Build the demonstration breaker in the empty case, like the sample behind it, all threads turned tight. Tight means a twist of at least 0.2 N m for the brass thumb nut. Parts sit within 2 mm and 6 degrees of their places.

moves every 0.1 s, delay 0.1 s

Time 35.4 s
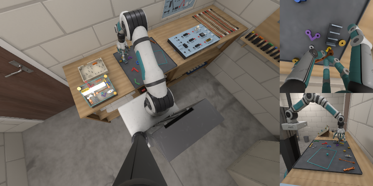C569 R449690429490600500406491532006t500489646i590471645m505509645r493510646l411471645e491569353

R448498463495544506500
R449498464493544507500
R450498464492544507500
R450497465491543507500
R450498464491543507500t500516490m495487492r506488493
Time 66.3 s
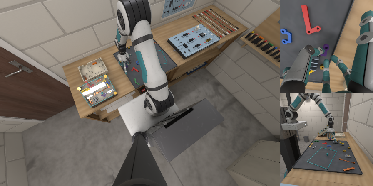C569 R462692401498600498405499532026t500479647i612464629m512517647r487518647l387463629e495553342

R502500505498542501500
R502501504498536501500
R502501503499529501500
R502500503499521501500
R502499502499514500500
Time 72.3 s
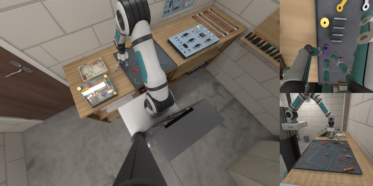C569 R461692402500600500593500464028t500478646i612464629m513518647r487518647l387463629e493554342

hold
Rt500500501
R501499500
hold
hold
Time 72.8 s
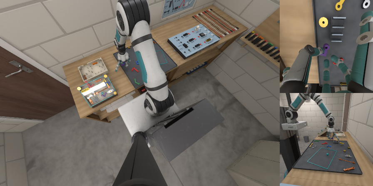C569 R461693402500600500593500463028t500478647i612464629m513518647r487518647l387463629e493554342

R501495499t500502500m499499500
R502492496501501500500
R506494490t500502499
R509498483502502499500
R512502476503504498500
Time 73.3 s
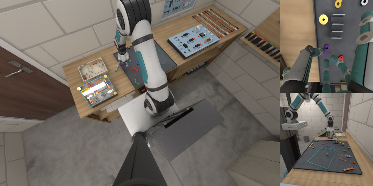C569 R463691398501600501592500461025t500480646i612464629m512517647r487518647l387463629e494551339

R513504472504504498500
R511504476503503499500t500499500
R508503484502502499500
R505502492
R503501496500501500500
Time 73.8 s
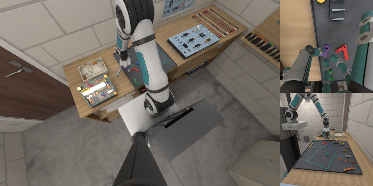C569 R468693388503600506590500457026t500479646i612464629m512517647r487518647l387463629e495547334

hold
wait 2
Rt500499500m498497500r502497500
R501499500m497496500r503496500
Rm497496500r503496500
Rm497495500r503496500
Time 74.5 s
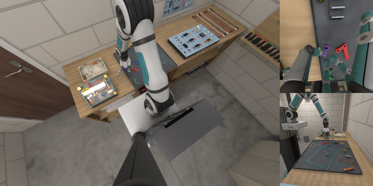C569 R468693388503600506590500456022t500478646i612464629m510514647r489515647l387463629e495547334

Rm497495500r503496500
Rm496495500r503496500
Rm496495499r503495499
Rm496495499r503495499
Rm495494502r504495500
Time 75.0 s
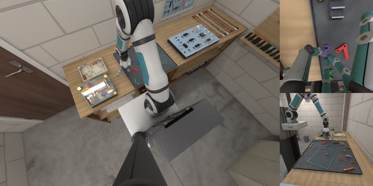C569 R468693388503600506590500456013t500478646i612464629m506508647r492509647l387463629e495547334

Rr504496500
Rr505495502
Rt500503499m495495495r504496498l501500501
Rt500510496i496501503m492491492r507493492l504501504
Rt500517491i494502505m488487487r511488486l506502505
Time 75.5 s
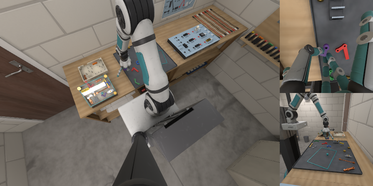C569 R468693388503600506590500456007t500478646i612464629m504503649r494505650l387463629e495547334

Rt500519489i494502505m488486488r510487487l506502506
Rt500518490i494502505r511486488l506502505
R501496500500499500500i494502505m488485490l506502505
R500491500500498500500i494502504m488484490l506502505
R497487502500492500500i494502504l506502504
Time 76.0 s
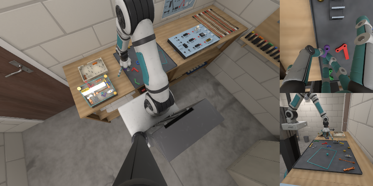C569 R468692388503600506590500457004t500482645i604467637m503503649r494506647l396466637e496546333

R493486506499482499500i493502504m488483488
R488489510498473498500i493502504r512487489
R483494513498465498500i494502504l504502503
R481497515497460498500t500517490i495502503m489484488l505502503
R480498516497457498500i495502503r512488489
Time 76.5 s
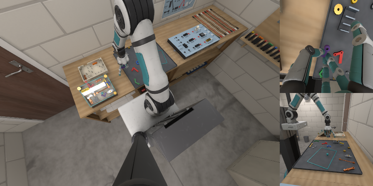C569 R461687393504600505600496503003t500481645i594469642m502502649r494505647l402468641e493548334

R481499515497455498500i495501502m489483488r512486488l502500501
R482499514497454498500l502500501
R482499513497454499500
R482499511497455499500
R482499509497455499500
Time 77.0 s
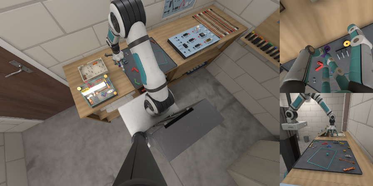C569 R450687401505600502563496577003t500481645i589471645m502501649r494505647l407469644e488554339

R481499506496455500500
R480500504496455500500
R481500502496454500500m491484488r513487488
R481499500496454500500
R481499498496455501500
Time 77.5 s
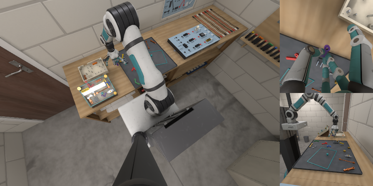C569 R439687403506600498482503598003t500481645i589471645m502501649r494505647l407470644e482560341

R482499497496455501500
R483500496496454501500
R482500494496454502500
R482500493496455502500
R483500493496455502500
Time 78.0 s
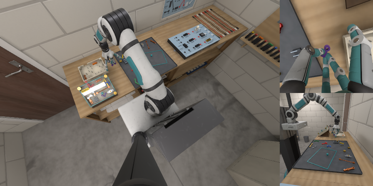C569 R428687401506600496414507550003t500481645i589471645m502502648r494505646l407470644e477564341

R483499492496455502500m491483489r512486488
R483500491496455503500
R484500490495455503500
R484499490495455503500
R483500489495455503500
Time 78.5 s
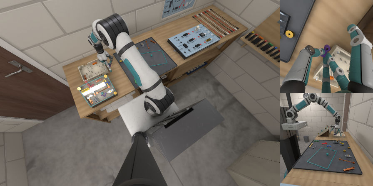C569 R418688396507599493406504467003t500481645i589471645m503501649r495505646l407470644e472568339

R483500488496454504500m492483488r510486488
R483499488496454504500
R482499487495455504500
R482500487495455504500m492484489r510487489
R481500487495455505500
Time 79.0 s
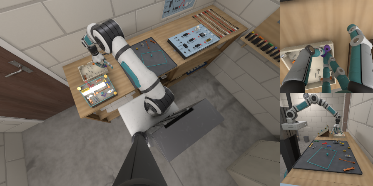C569 R408688390508599490464493407003t500481645i589471645m504500648r496505646l407470644e466572337

R480500486495456505500
R480502486495458505500
R481502487495462505500
R483503488496468504500
R486503490497474503500
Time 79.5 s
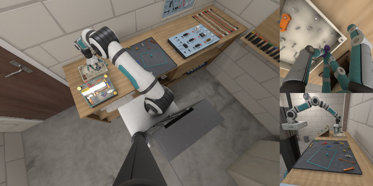C569 R397689383509599487541484410003t500481645i589471645m505500648r497505645l407470644e461578335

R490504492498483503500m489486489
R495505495499492502500
R499505498500497501500
R501503500
R501501500m488487490r509487490
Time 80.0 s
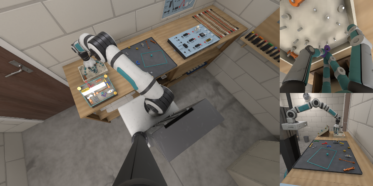C569 R393693380509599487560484422003t500481645i589471645m505500648r497505645l407470644e459581334

hold
Rm486488489
hold
R502499500
hold
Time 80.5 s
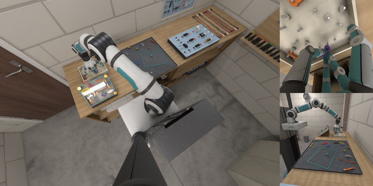C569 R393693380509599487560484422004t500482645i589471645m506499649r496505646l407470644e459581335

hold
Rm485489489
hold
R500499499 B500499500
R499499498 B500498500
R498498497 B500496500
R496498496m484489490 B500494500
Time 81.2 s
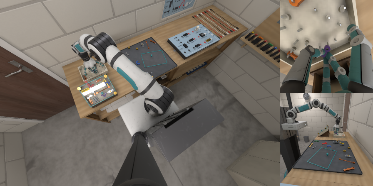C569 R392693380509599487560484422004t500482645i589471645m506500649r496505646l407470644e459581334

R495499495 B500492500
R494499495t501516490m484486488 B500491500
R492499494 B500489500
R491499493 B500488500
R490499493 B500487500
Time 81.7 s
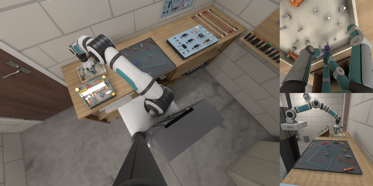C569 R388693377509599487560484422004t500482645i589471645m505500649r496505646l407470644e457584333

R489498493500500500500t501516491 B500486499
R489499492t501516491 B500485499
R489499491 B500485500
R488498491 B500484500
R487499491 B500484500
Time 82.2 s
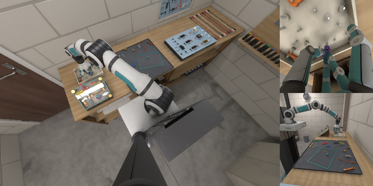C569 R381693373509599487560484422004t500482645i589471645m505500649r496505646l407470644e454588331

R488499491 B500484500
R487499491 B500484500
R488499492 B500484500
R489499492 B500485500
R489498492 B500486500
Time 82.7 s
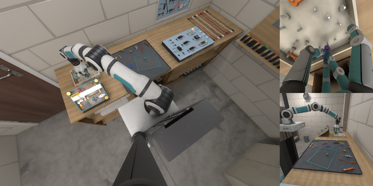C569 R373693368509599487560484422004t500482645i589471645m505500649r496505646l407470644e450594329

R490499492 B500486500
R491499493 B500487500
R492499494 B500489499
R493498494 B500490499
R494499495 B500491500
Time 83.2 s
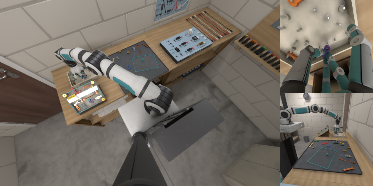C569 R367693365509599487560484422004t500482645i589471645m505500649r496505646l407470644e447600327

R496498496 B500493500
R497498497 B500495500
B500496500
R500499498
Rt501516491m484486487
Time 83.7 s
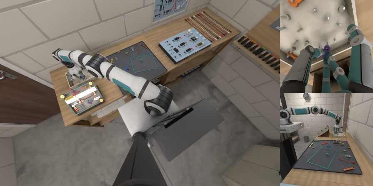C569 R365693363509599487560484422004t500482645i589471645m505500649r496505646l407470644e446602326

hold
hold
hold
hold
R503500499500497500500
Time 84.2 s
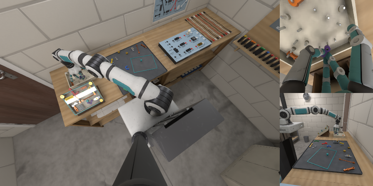C569 R365693363509599487560484422004t500482645i589471645m505499649r496505646l407470644e446602326

R504501498499494500500
R504502498499492500500
R504501499499492499500
R504501498500493499500
R504502498500493500500
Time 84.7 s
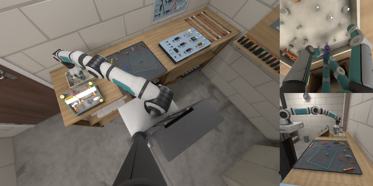C569 R366694363512598486569482430004t500482645i589471645m505499649r496505646l407470644e446604326

R504502498499493500500
R504502499499494500500
R503502499500496500500
R502501499
R501502499500500500500
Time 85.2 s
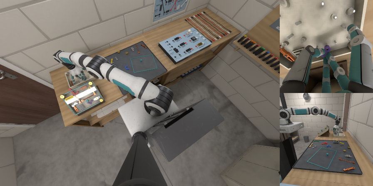C569 R367696362513598487576481437004t500482645i589471645m505499649r496505646l407470644e446605325

R501502500
R502502499m485485487r510487489
R502502499
R502503499
R502503499
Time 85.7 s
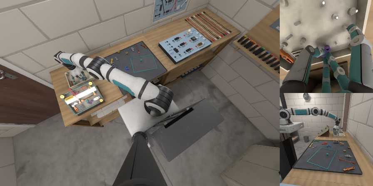C569 R366698362513598487576481437004t500482645i589471645m505499648r496505646l407470644e445607326

R502502499
hold
hold
R502502499
R502502499501500499500
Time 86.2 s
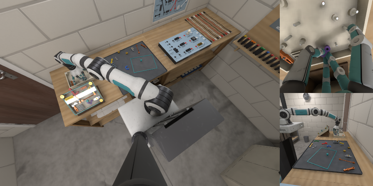C569 R366698362513598487576481437004t500482645i589471645m506499648r496504646l407470644e445608326

hold
R502503498502500499500
hold
hold
R503503499500500499500t501516491m483486486
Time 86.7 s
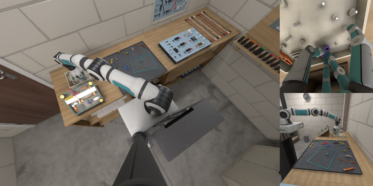C569 R366698362514598489575482437004t500481646i589471645m506499648r497504646l407470644e445609325

hold
hold
hold
hold
R502502500t500508496m491493494r505494495
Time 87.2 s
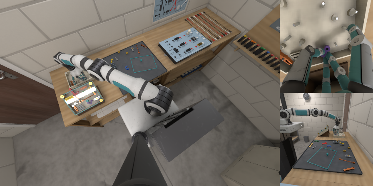C569 R366698362515598489575481437004t500481646i589471645m506499648r497504645l407470644e445610325

R501502501t500499500m500499500r500499500
R501502502m500501499r499500500
R502502502m501502498r499500500
R501502503501500501500t500499500r499500499
R501502503t500498500i502500499m497499495r499501500l499500499
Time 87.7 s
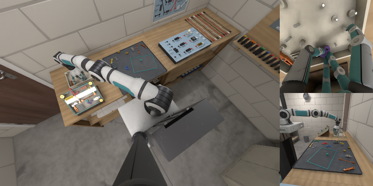C569 R366698364515598489575481437008t500480646i589471645m508501648r496507646l407470644e445612326

R501501503502500501500t500494500i503499499m502507497r496504499l497499499
R500501503t500490501i513496493m503512497r492510500l489497493
R500501503501500501500t500490501i516495491m507518500r489512500l488496492
R501500503501500501500t500496501i515495490m505514501r489512501
R501497501t500501500i507498495m503507502r489511502l487496489
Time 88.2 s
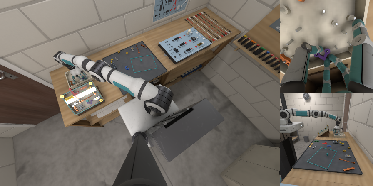C569 R365699365513599491575484436029t500470647i600466639m513516645r491515643l398467638e445613326

R501495501502500500500t500504500i509498494r490509503l490497491
R501494501503500501500t500504500i510498492r492508504
R502491500504500502500t500503500i511498491l496499496
R502488499504500503500t500503500i508498493m499500500r497504503
R502486498504500503500t500503500i504499497r500500502
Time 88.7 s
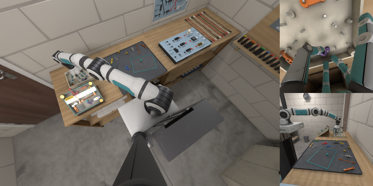C569 R364695366511599496576489436035t500475647i612464630m513518647r481524647l392465634e446604325

R502486497t500503500r505495500
R502487495t500503500i499500501r506494499
R503490490501500502500
R504492485501500503500
R504494484501500503500
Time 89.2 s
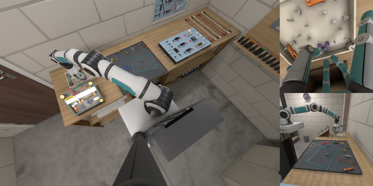C569 R365690362507600499576493436027t500479647i613463629m513518646r487518647l392465634e447591322

R504497486500500503500
R503498492
R502498497
hold
hold
hold
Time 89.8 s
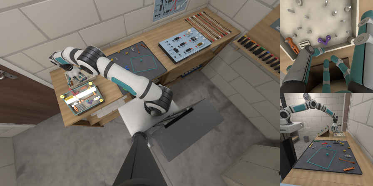C569 R365689358505600498576495436027t500479647i613463629m513518646r487518647l392465634e448586320

hold
R502499500
R503499500
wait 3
R502494501l495498495
R505490505501501500500t500504498i499500501m498497498r502497498l496498496
R511491515501508500500t500501500i500500499m500499500r501499500l495498495
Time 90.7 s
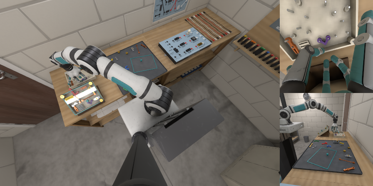C569 R366688359505600499576495435027t500479647i613463629m512518646r487518647l392465634e449584320

R517496526501516500500t500502499i499500500m499499499r501499499
R523500539501527501500t500505497i498501501m497496498r503496498l498500498
R528502547502536501500t500511494i497501503m494492495r506492495l501501501
R531502550502542501500t500510495i496502504m494492496r506492496l504502503
R531502549502545501500i495502504l505501504
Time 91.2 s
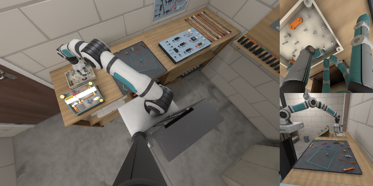C569 R377687378504600499538498408011t500488642i607465635m508512643r491512643l394466635e455583330

R530502548502546501500t500491505i506498494m504506504r496506504l492497493
R530502548501545501500m505507505r496507505l489496490
R528502545501540502500t500491505i508497493m504506504r496506504l491497492
R525502541501533501500
R520501533501524500500l496499496
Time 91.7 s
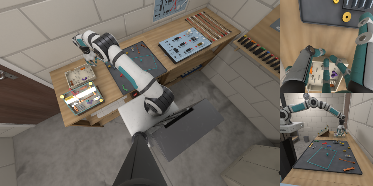C569 R392689404500600499459500409021t500481646i612464630m511515646r489515646l390464632e462587342

R516500524501516500500
R510500514501509501500
R506499507500504501500
R503499502500501500500
hold
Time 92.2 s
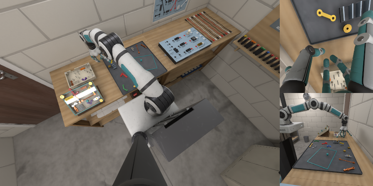C569 R398690414500600500440500420022t500480646i613463629m511515646r489515647l389464631e464590346

hold
hold
B500495500
B500488500
B500479500
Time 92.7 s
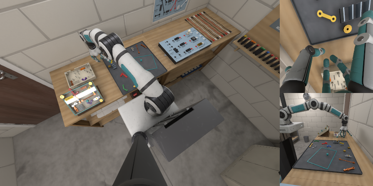C569 R398690414500600500440500420022t500480646i613463629m511515646r489516647l389464631e466589347

B500470500
B500461500
B499454500
B499448500
B500443500
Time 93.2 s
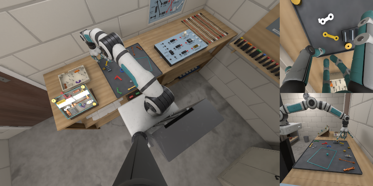C569 R398690414500600500440500420022t500480646i613463629m511515646r489516647l389464631e468589347

B500439501
B500435501
B499432500
B499431500
B500431500
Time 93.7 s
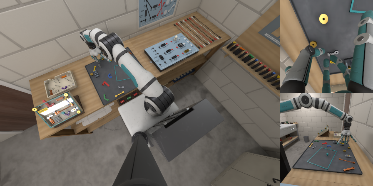C569 R398690414500600500440500420022t500480646i613463629m511515646r489516647l389464631e468589348

B500432500
B499434500
B499437500
B500441500
B500447500
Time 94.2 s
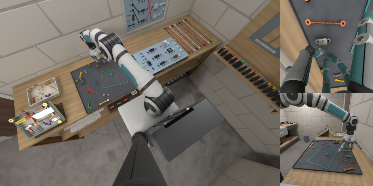C569 R397690414500600500440500420022t500480646i613463629m511515646r489516647l389464631e467590347

B500453500
B499460500
B499467500
B500476500
B500484500
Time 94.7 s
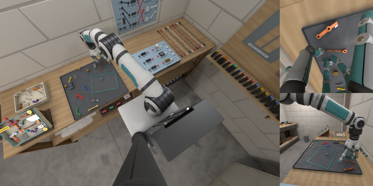C569 R397690414500600500440500420022t500480646i613463629m511515646r489516647l389464631e464590346

B500493500
hold
hold
hold
hold
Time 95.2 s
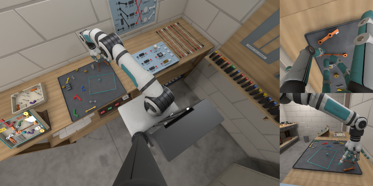C569 R398690414500600500440500420022t500480646i613463629m511515646r489516647l389464631e465590346

hold
R503501501
R505504502
R507506503
R507505503500501500500
